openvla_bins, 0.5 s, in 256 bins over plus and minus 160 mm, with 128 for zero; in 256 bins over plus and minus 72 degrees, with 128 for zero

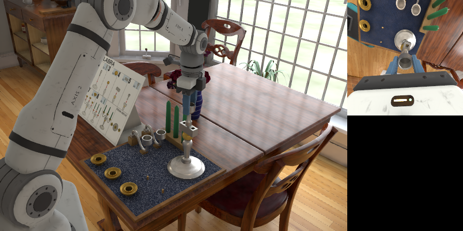R 52 -24 1111, -3 87 49, 47 -43 77, 37. Base. Camera 787, 3 -87 -49

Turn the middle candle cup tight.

128 128 128 125 219 180 0 128 128 128
